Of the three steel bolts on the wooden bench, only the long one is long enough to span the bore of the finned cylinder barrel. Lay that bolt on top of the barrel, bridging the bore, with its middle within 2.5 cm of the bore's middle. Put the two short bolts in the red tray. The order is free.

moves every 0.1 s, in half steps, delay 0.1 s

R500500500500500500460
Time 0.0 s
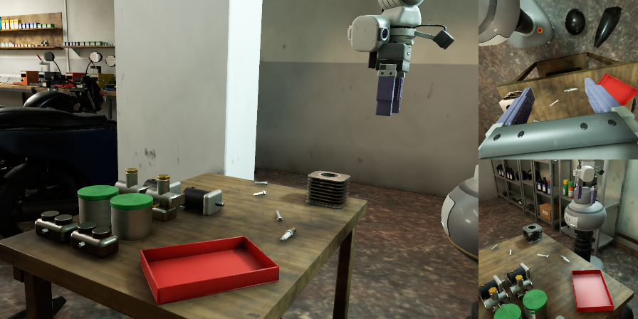C511 R575515453500600500452500412094e647416476

R493506506498506504460
R482518512498514510460
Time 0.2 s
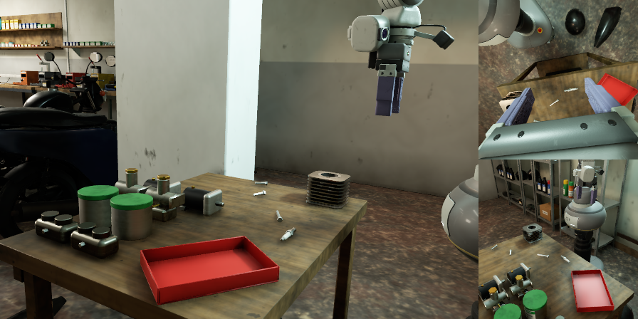C511 R575515453500600500452500413094e647416476

R464534524496522516500
R450548533494530519460
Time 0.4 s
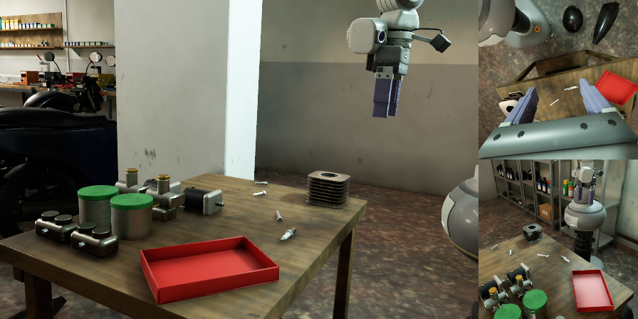C511 R573517455496600499447497415067e646416476

R438562546495534522475
R431572554496538524500
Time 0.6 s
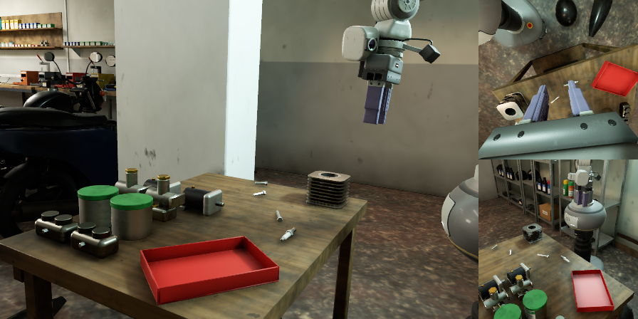C511 R569522458491600498440493421031e644417476

R426578559499538523500
R424580560501540520500
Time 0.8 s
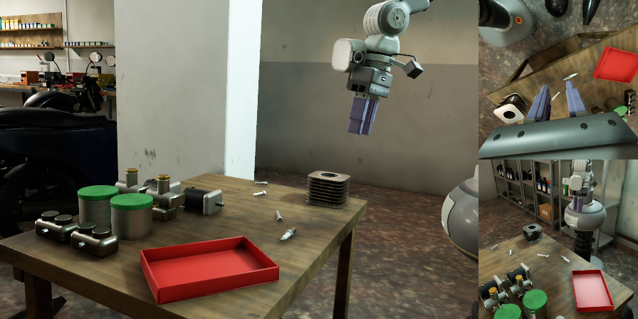C511 R562529463483599498431487428031e639418476

R423580561504540517500
R424580564508542516500
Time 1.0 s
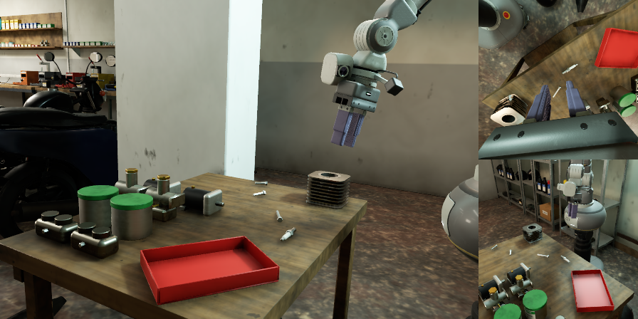C511 R555536468478598501424484437031e632421476

R426580565514540512500
R428580566517540507500
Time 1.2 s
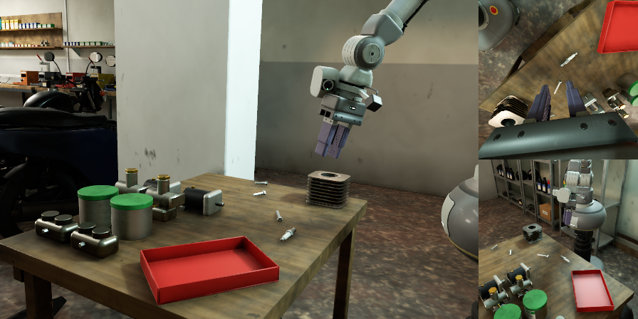C511 R549543474475597506417482447031e624424475

R430582565519540501500
R434584566521540496500
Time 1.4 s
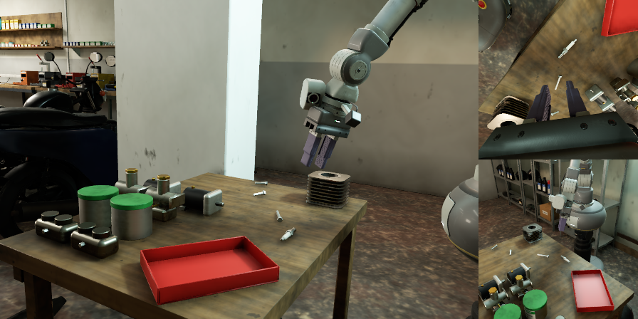C511 R542551479475596514411483457031e615429471

R437584565521538491500
R441586565519536486500
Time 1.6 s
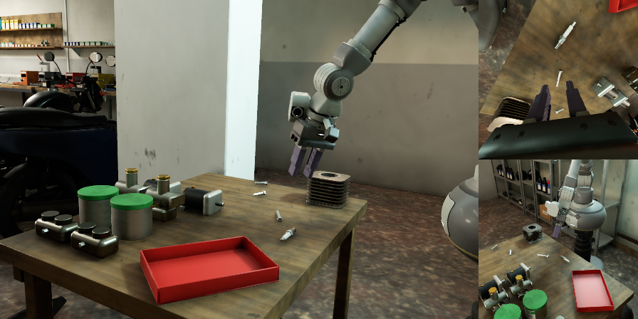C511 R536558485479595522406487467031e606437466

R451584558515536480500
R463578550510534476500
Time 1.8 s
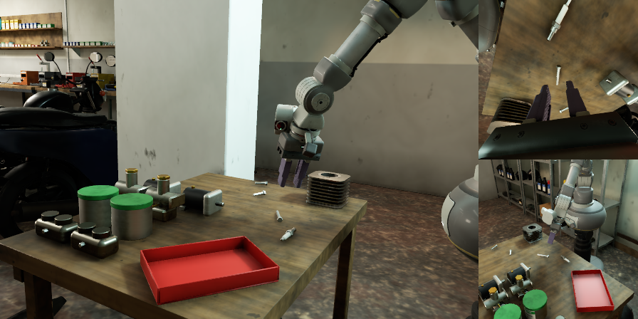C511 R531566491487595529403494477031e597446463

R476564538505530476500
R489550528502526479500
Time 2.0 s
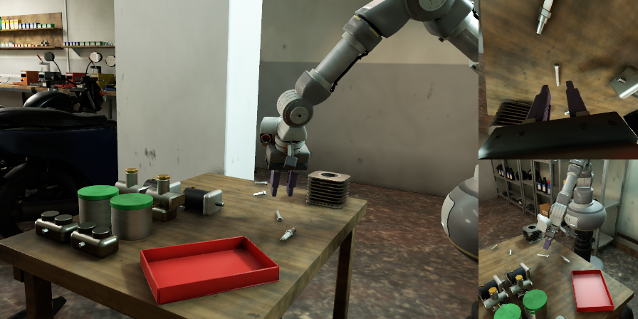C511 R528573495498594533401502488031e590456463

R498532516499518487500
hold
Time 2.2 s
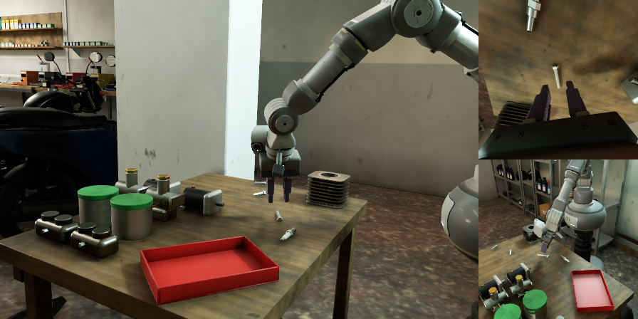C511 R527577497507594533400509496031e585463465

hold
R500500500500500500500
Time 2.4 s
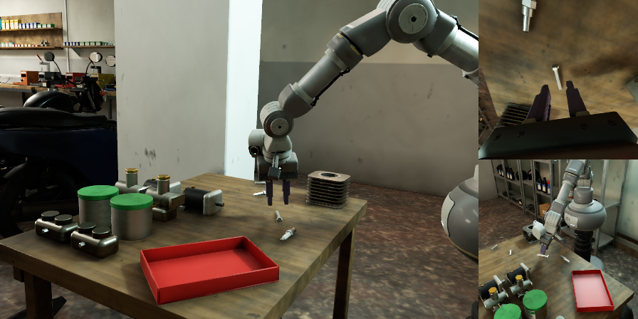C511 R527578498509594532401510498031e583466466

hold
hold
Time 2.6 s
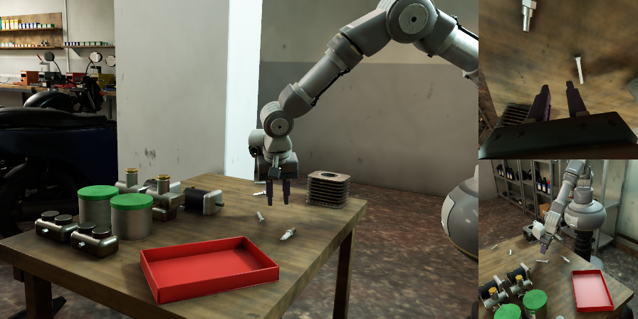C511 R527578498509594532401510498031e583466466

R498498499
R488490493500494500500
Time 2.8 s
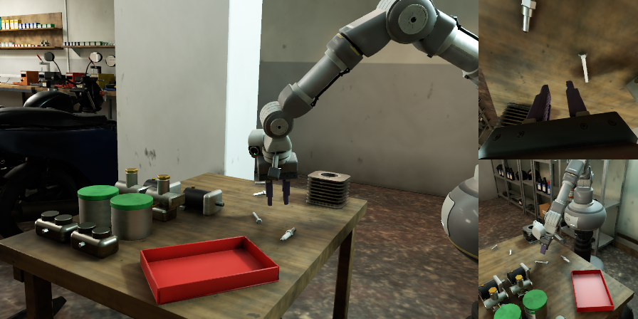C511 R527578498509594532401510498031e583466466

R471482486500490500500
R448484474502484501500
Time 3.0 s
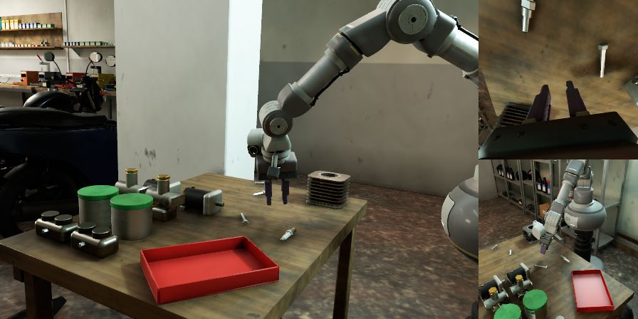C511 R526577497509594532401510496031e583466466

R435492469502482501500
R441508476502482501500
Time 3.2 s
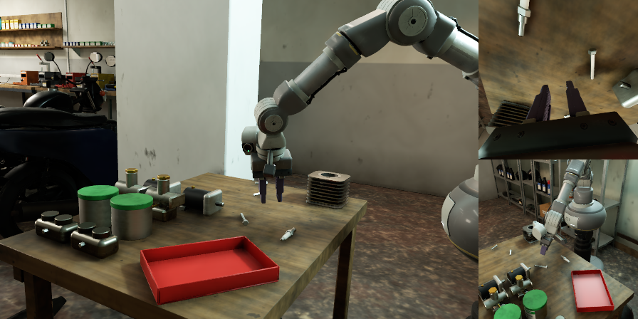C511 R521576495507594533401510491031e582467466

R460516488502486501500
R480516496500490500500
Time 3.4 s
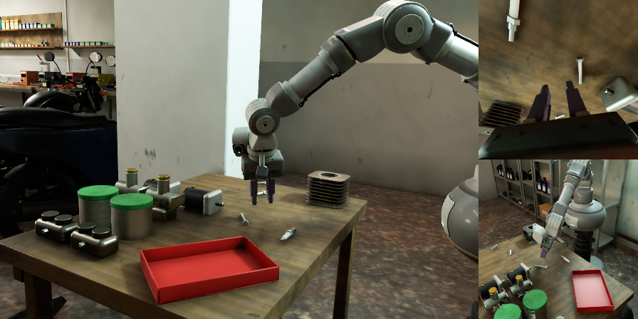C511 R515577493505594534402511486031e581471465

R492508499
hold
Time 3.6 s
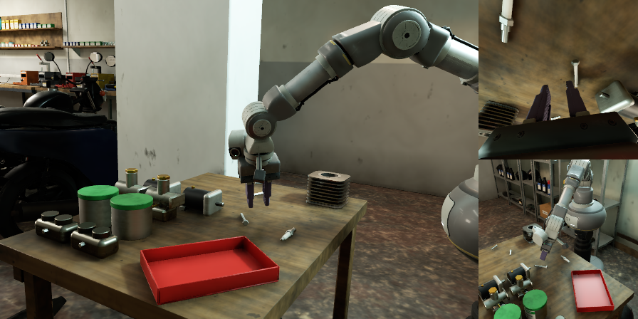C511 R514578492505594534402511483031e580474465

hold
R488506497
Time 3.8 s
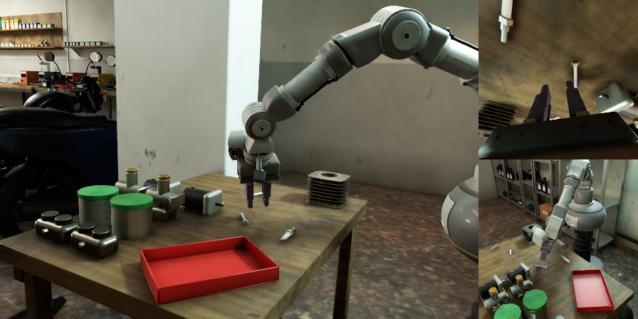C511 R514578492504594534402511483031e580474465

R476514496
R467520495502502501500
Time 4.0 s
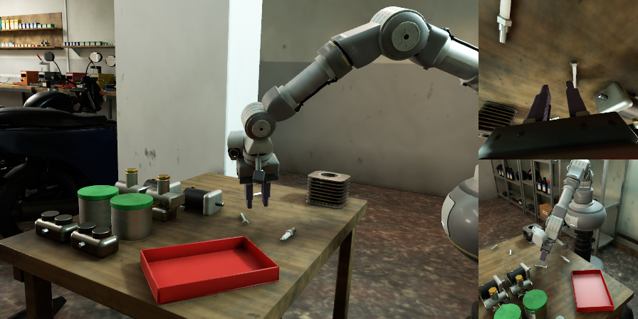C511 R513579492504594534402511483031e579475465

R467520495
R467518495
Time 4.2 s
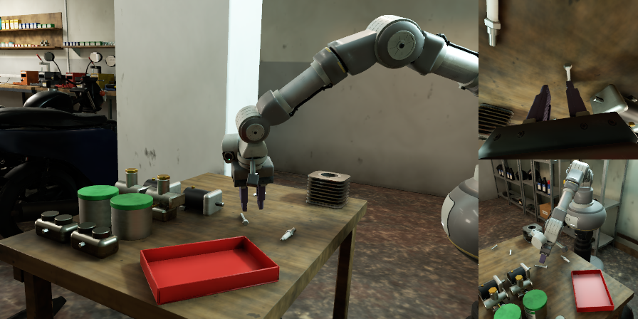C511 R509581492504594535402511483031e578479466

R469520496
R478524502
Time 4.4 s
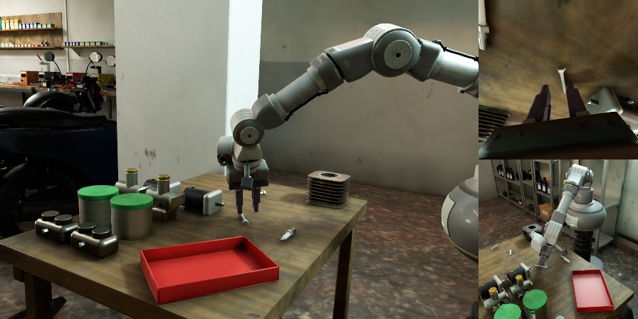C511 R507583491505594535402511484031e577483466

R489526506
R499522508
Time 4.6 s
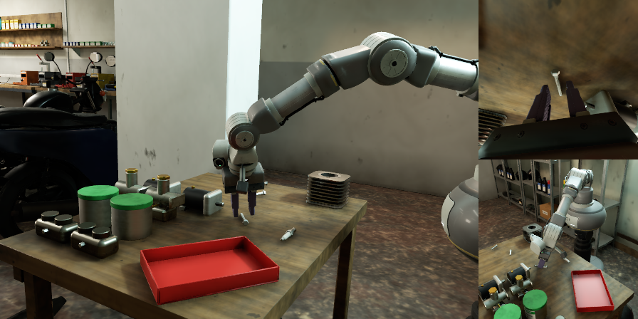C511 R505585491505594535402511484031e576487467

R501516507
R500508504
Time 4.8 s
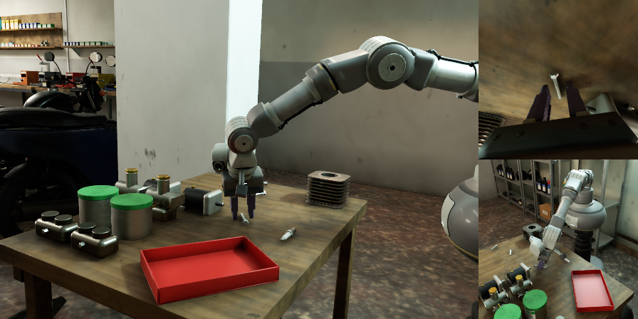C511 R504587492504594535402511484031e575489467

hold
hold
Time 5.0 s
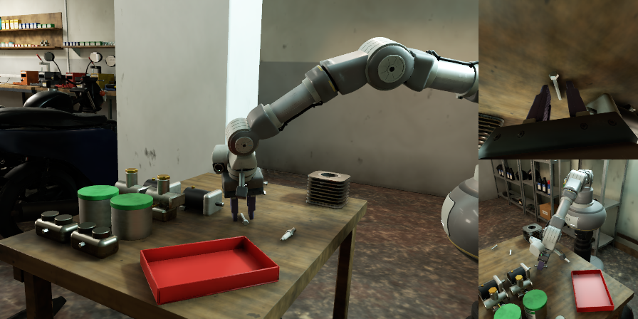C511 R504588492504594535402511484031e575490467

R500500500500500500469
hold
hold
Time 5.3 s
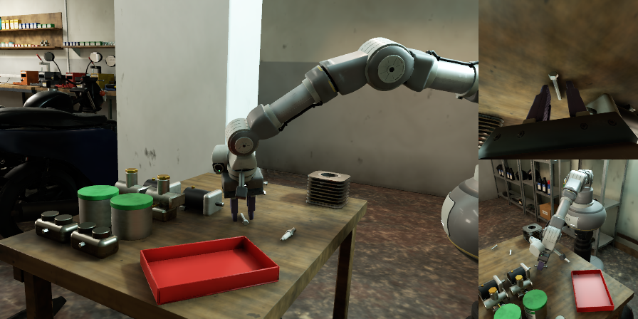C511 R504588492504594535402511484031e575490467

hold
hold
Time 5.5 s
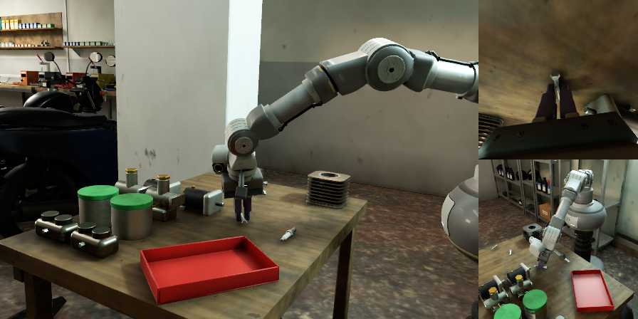C511 R504588493504594535402511484012e575490467

hold
R503496499
R503486499
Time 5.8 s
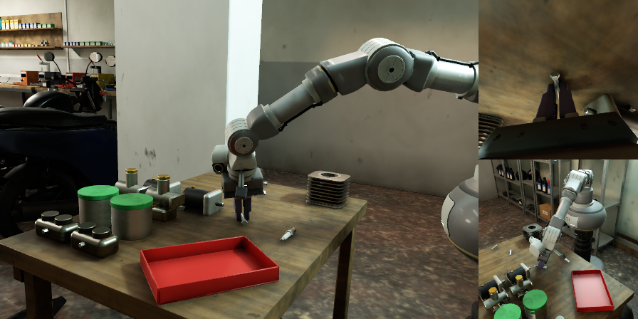C511 R504588492504594535402511484011e575490467

R502472501
R503456503
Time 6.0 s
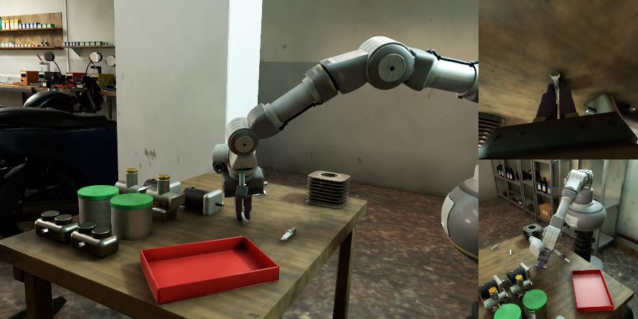C511 R505586492504594535402511484011e575488467

R505444504
R510446506
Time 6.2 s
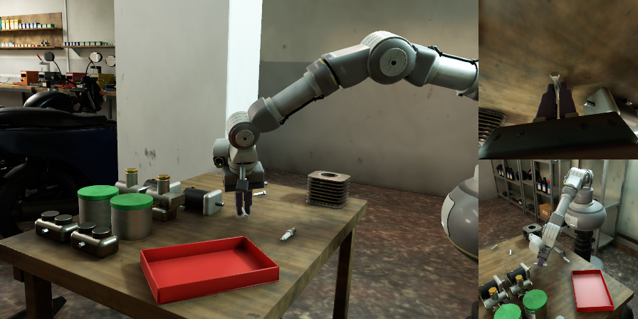C511 R505583493504594535402510484011e576487467

R512454507
R510472506
